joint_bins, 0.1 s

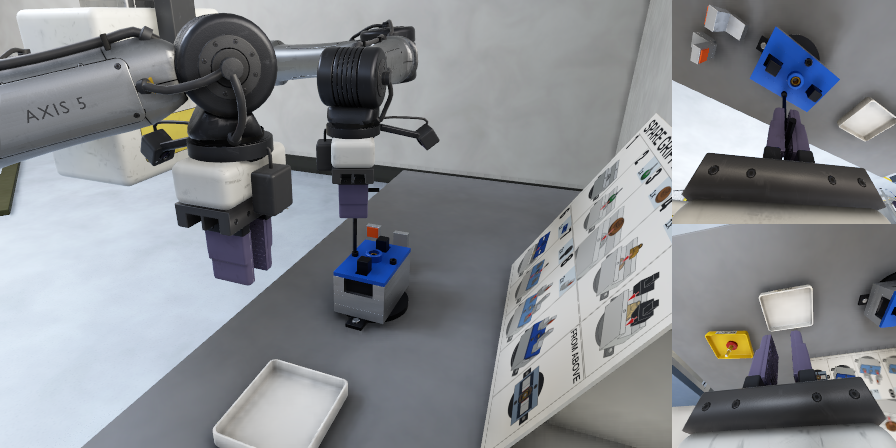R joints 89 67 -78 111 94 -101 44, 463 -367 185, 0 0 -100, -1 100 0, 19. L joints 95 0 -91 85 95 -89 -74, 473 -117 148, 0 0 -100, 36 -93 0, 5. Torso joints 284. Base. Camera 701 -684 390, -38 83 -40, 91 41 -2

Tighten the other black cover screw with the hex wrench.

128 128 128 128 128 127 128 53 131 128 125 127 131 130 170 0 127 128 128 128
